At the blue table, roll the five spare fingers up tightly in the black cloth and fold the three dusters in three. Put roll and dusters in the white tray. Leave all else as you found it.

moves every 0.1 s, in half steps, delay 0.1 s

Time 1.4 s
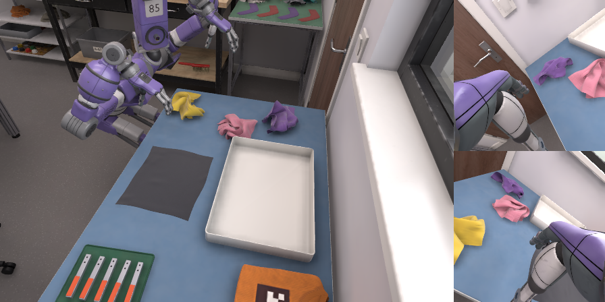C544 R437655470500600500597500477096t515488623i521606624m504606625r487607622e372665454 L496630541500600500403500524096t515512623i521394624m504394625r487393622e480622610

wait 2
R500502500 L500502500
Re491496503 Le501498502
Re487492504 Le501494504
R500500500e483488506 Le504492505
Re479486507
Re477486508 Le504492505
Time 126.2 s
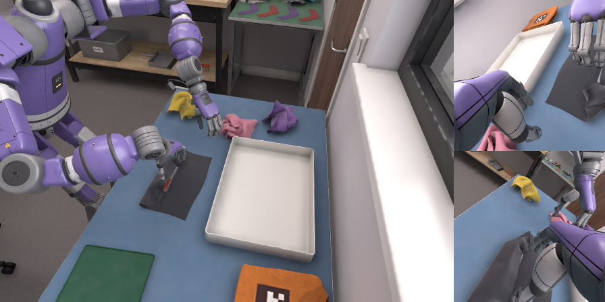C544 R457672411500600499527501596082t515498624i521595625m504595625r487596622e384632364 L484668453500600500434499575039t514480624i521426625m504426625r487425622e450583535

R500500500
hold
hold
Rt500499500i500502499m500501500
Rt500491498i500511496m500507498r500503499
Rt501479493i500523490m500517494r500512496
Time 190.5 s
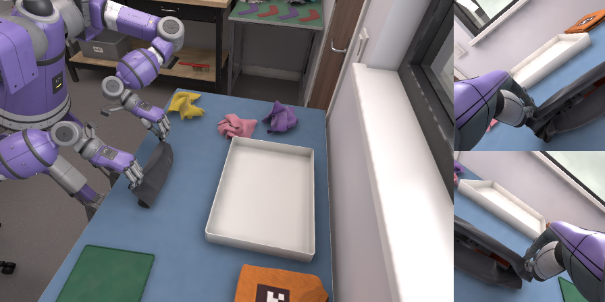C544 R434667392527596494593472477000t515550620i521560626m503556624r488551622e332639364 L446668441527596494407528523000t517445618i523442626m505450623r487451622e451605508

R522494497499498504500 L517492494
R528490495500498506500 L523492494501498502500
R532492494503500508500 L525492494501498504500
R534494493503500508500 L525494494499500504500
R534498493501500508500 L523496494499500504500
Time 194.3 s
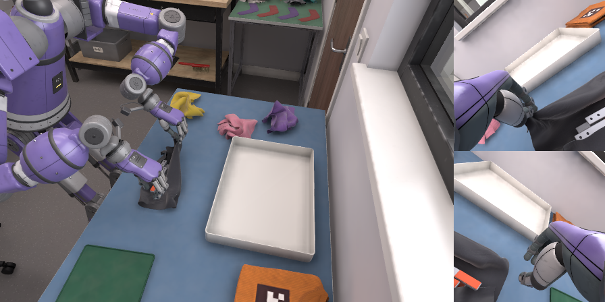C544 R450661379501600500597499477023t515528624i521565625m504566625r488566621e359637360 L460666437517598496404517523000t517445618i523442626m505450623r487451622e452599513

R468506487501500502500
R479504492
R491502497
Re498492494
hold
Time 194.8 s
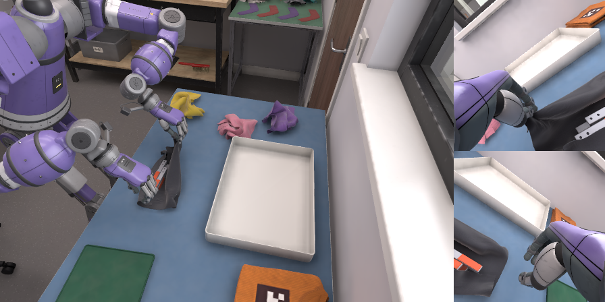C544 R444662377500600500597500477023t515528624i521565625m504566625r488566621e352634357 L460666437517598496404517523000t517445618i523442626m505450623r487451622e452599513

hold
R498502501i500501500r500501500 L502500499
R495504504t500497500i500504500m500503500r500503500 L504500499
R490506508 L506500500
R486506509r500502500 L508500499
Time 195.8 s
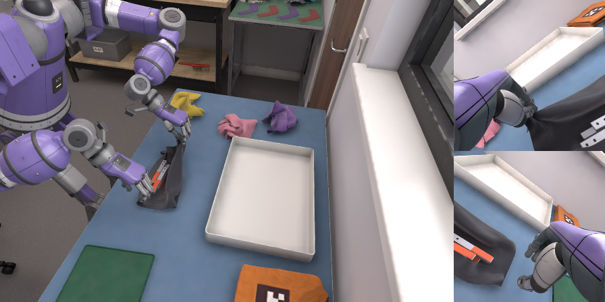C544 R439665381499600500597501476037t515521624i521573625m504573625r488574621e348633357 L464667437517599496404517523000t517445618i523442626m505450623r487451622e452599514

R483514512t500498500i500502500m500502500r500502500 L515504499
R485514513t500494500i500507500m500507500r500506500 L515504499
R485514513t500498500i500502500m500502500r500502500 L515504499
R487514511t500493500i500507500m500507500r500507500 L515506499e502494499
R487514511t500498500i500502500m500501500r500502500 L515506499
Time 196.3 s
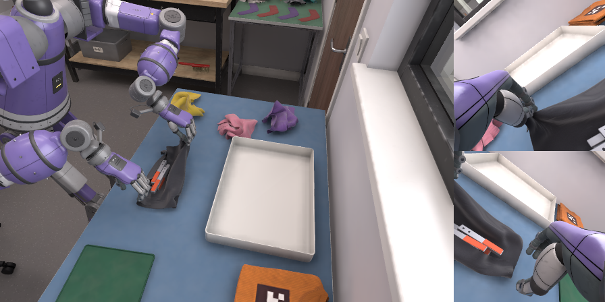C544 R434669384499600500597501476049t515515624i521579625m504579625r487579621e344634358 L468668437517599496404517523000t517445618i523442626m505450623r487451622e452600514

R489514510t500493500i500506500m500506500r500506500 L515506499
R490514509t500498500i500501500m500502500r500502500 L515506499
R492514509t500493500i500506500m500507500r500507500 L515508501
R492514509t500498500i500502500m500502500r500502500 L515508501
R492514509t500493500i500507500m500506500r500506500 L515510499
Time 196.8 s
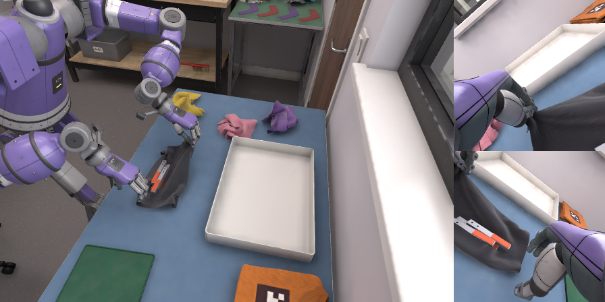C544 R432673387499600500597501476064t514508624i521586625m504587625r487587622e341636359 L472670437517599496404517523000t517445618i523442626m505450623r487451622e453600514

R494514508t501498500i500502500m500502500r500502500 L515510499
R494516506t501493500i500507500m500507500r500507500 L515512499
R494518506t500497500i500502500m500503500r500502500 L516512499
R494518508t500493500i500507500m500507500r500507500 L516514499
R496516508t500497500i500503500m500502500r500503500 L516516499
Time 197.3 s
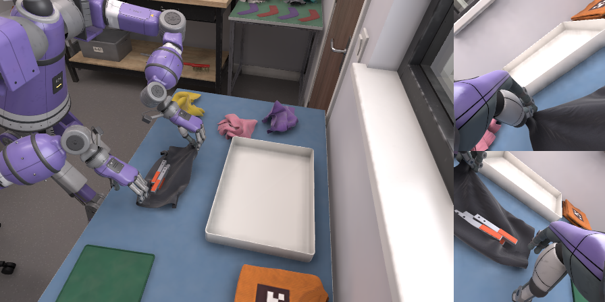C544 R430677389499600500597501476077t515501624i521592625m504593626r487593622e339637361 L476673437517599496404517523000t517445618i523442626m505450623r487451622e452601514

R496518506t500493500i500507500m500507500r500507500 L515518501
R497518505t500497500i500503500m500503500r500503500 L515520499
R497516505t500495500i500505500m500506500r500506500 L515520499e498504494
R499514504r500503500 L515516499
R499512503t500496499i500503499m500504499r500504500 L512512498
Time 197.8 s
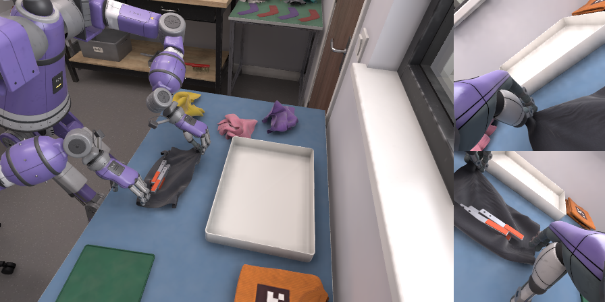C544 R429681390499600500597501476094t515492624i521602625m504601626r487602622e338639363 L480678436517599496404517523000t517445618i523442626m505450623r487451622e452604513

R499510503i500502499m500503499 L508512499
R501506502m500502500 L506508500
R500504500 L504506501
R500502500i500504499
hold
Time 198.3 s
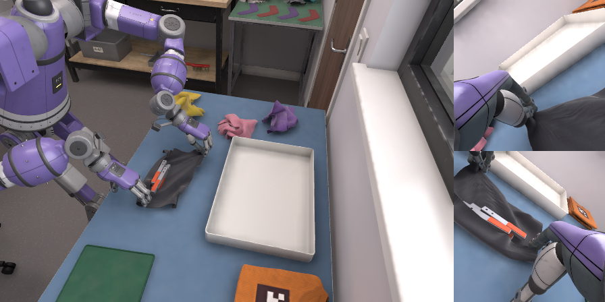C544 R429683391499600500597501476096t515490624i521600626m504605625r487604622e337640364 L482680436517599496404517523000t517445618i523442626m505450623r487451622e451605513

hold
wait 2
R501500502
R501500504
R502498506
R503498509
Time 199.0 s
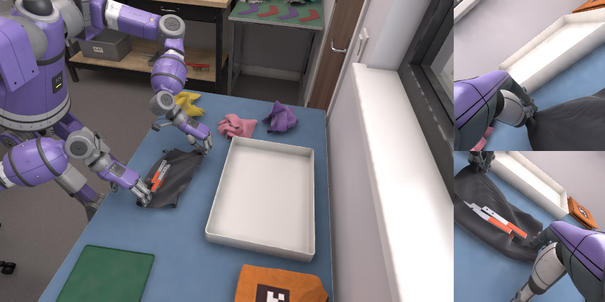C544 R429683391499600500597501476096t515490624i521604625m504605625r487604622e337640364 L482680436517598496404517523000t517445618i523442626m505450623r487451622e451605513

R504500513
R505500515
R505498515
R505498515
R505500515
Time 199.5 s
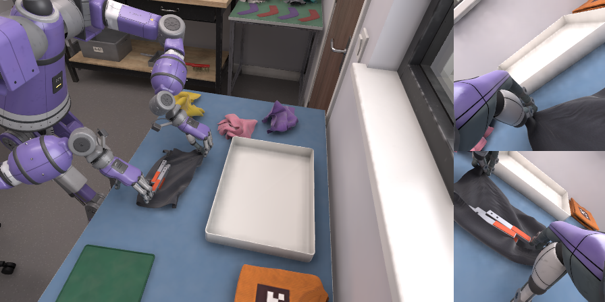C544 R430683394499600500597501476096t515490624i521604625m504605625r487604622e339643366 L482680436517598496404517523000t517445618i523442626m505450623r487451622e451605513

R503500514
R503500514
R505500515
R505500515
R502500512
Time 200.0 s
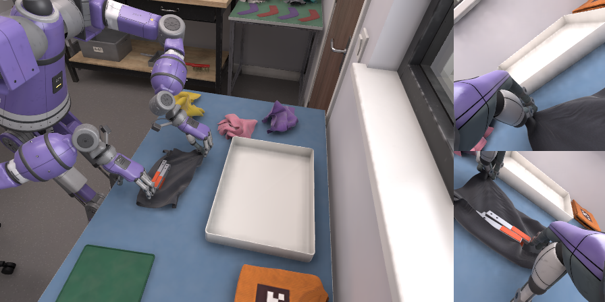C544 R431683398499600500597501476096t515490624i521604625m504605625r487604622e342645369 L482680436517598496404517523000t517445618i523442626m505450623r487451622e451605513

R501500508
R501500504
hold
hold
hold
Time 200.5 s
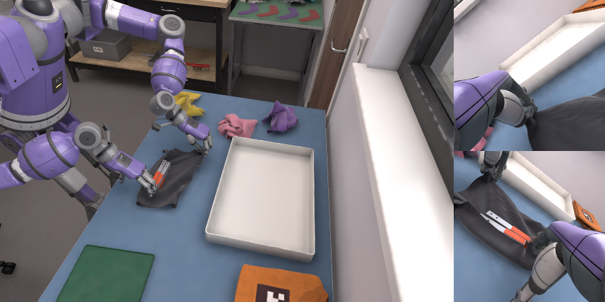C544 R432683400499600500597501476096t515490624i521604625m504605625r487604622e343647370 L482680436517598496404517523000t517445618i523442626m505450623r487451622e451605513

R499496498
R498490494
R495484491499500503500
R489480493499500504500
R482476502503500509500
R470478512504500513500
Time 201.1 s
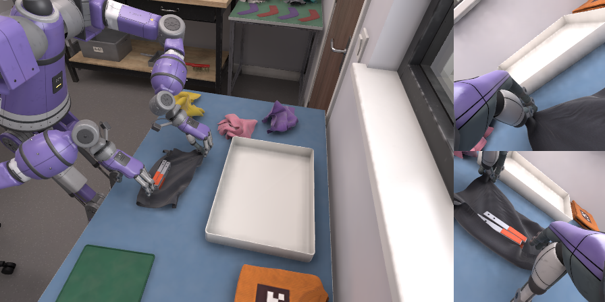C544 R431680399498600500597502476096t515490624i521604625m504605625r487604622e343645368 L482680436517598496404517523000t517445618i523442626m505450623r487451622e451605513

R466486518502500512500
R465494522501500508500
R469504527502500506500
R473512532
R480514536
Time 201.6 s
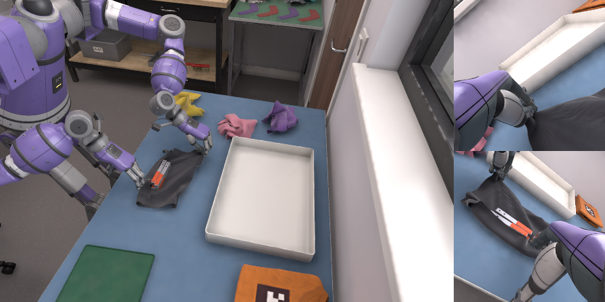C544 R422677404489599502596511476096t515490624i521604625m504605625r487604622e342645369 L482680436517598496404517523000t517445618i523442626m505450623r487451622e451605513

R489516537
R495518535
R501518534499500496500e504516520
R502518533498500494500
R504518532497500492500
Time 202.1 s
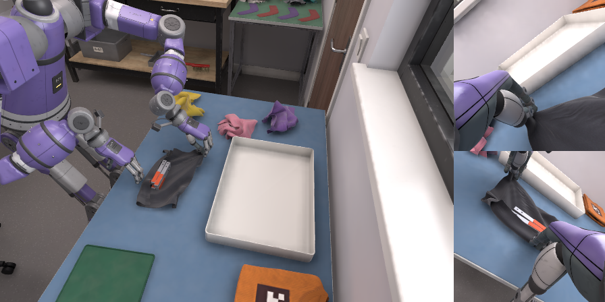C544 R419681413490599502597510476096t515490624i521604625m504605625r487604622e341650375 L482680436517598496404517523000t517445618i523442626m505450623r487451622e451605513

R503518528497500492500
R503514522499500492500
R501510515
R501506508
R501504504499500498500
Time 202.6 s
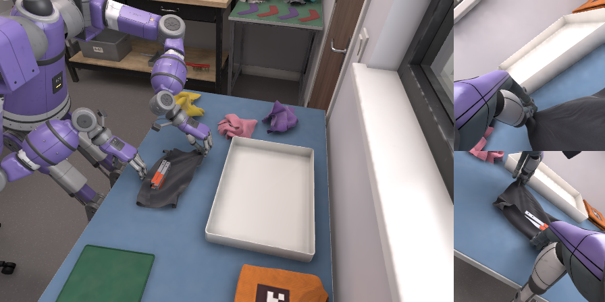C544 R420685420496600501597504476096t515490624i521604625m504605625r487604622e340653380 L482680436517598496404517523000t517445618i523442626m505450623r487451622e451605513

hold
R500500500
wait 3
R502500499
R506500498501498502500
R509500497
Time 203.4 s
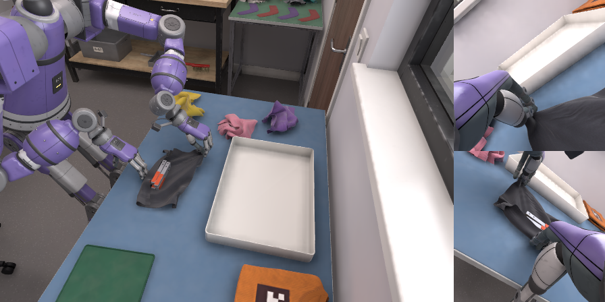C544 R420686420497600500597503476096t515490624i521604625m504605625r487604622e340653380 L482680436517598496404517523000t517445618i523442626m505450623r487451622e451605513

R511500496
R513500496
R514500497
R512500498
R512500498499500498500
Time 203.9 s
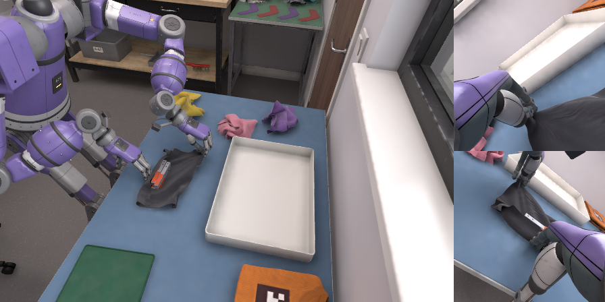C544 R424686420496600501597504477096t515490624i521604625m504604625r487604622e342654380 L482680436517598496404517523000t517445618i523442626m505450623r487451622e451605513

R509498497501500496500
R506496498500500494500
R502496499498500494500
R502496499499500496500
R502496499499500496500m501501500
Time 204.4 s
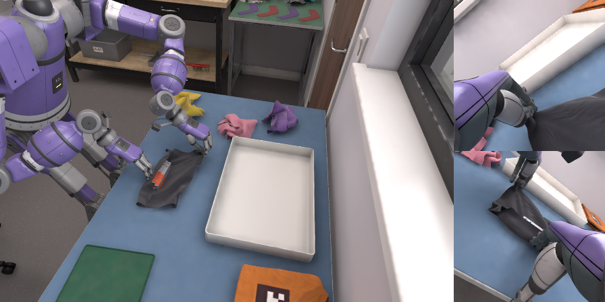C544 R425685419500600500597500477096t515490624i521604625m504604626r487604622e342654380 L482680436517598496404517523000t517445618i523442626m505450623r487451622e451605513

R502496499499500496500
R503496501499500496500
R504496499498500494500
R504496499
R504496499499500496500m499500500
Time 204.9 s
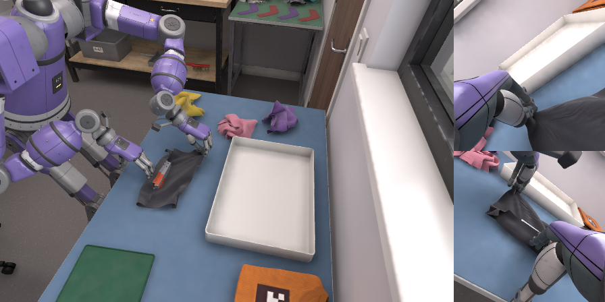C544 R426684419504600499597496477096t515490624i521604625m505605626r487604622e342653380 L482680436517598496404517523000t517445618i523442626m505450623r487451622e451605513

R506494500500500494500
R506496500500500494500
R506496498499500496500
R506494498
R506492498
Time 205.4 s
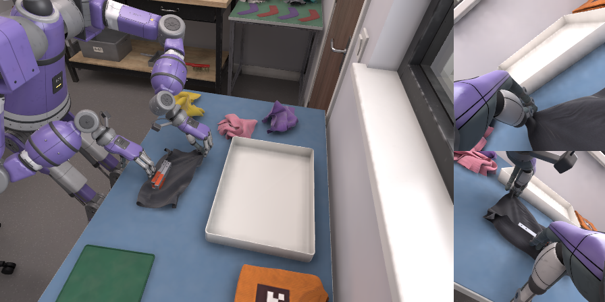C544 R428682418508600498597492477096t515490624i521604625m504605626r487604622e341653380 L482680436517598496404517523000t517445618i523442626m505450623r487451622e451605513

R504494499
hold
R502498499
hold
hold
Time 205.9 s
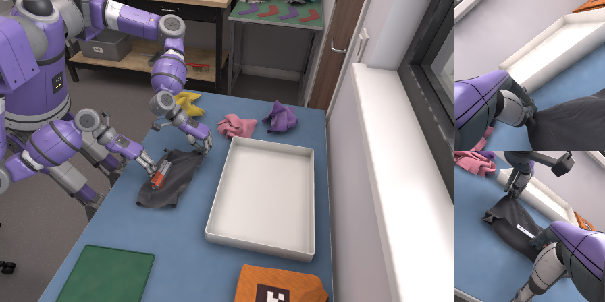C544 R429681418508600498597492477096t515490624i521604625m504605626r487604622e342654380 L482680436517598496404517523000t517445618i523442626m505450623r487451622e451605513

hold
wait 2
R503500501
R506502500
R508502499
R509500497
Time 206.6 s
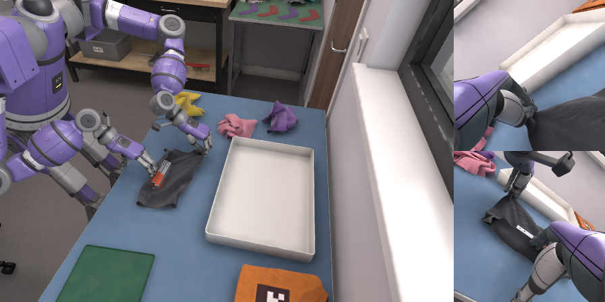C544 R430682418508600498597492477096t515490624i521604625m504604626r487604622e343654380 L482680436517598496404517523000t517445618i523442626m505450623r487451622e451605513

R511500496
R514500497
R514500497m501500500
R514500497
R511498496
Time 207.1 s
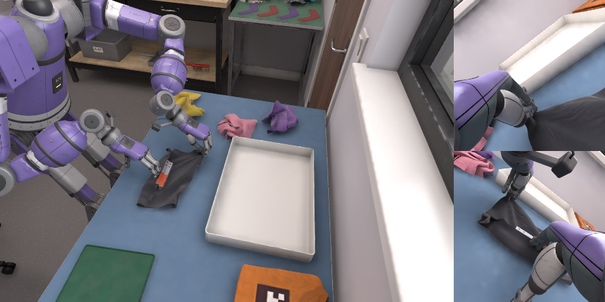C544 R433681417508600498597492477096t515490624i521604625m504604626r487604622e345654380 L482680436517598496404517523000t517445618i523442626m505450623r487451622e451605513

R508496497m500501499
R505494496
R503490497
R501488497
R499492498m500500501
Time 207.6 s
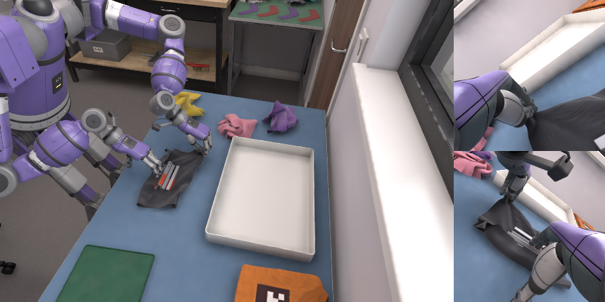C544 R434680417508600498597491477096t515490624i521604625m504605625r487604622e347654380 L482680436517598496404517523000t517445618i523442626m505450623r487451622e451605513

R499496498
R500498500
hold
hold
R503496497m500499500
R506492492t500502501i500498501m500498500r500498500
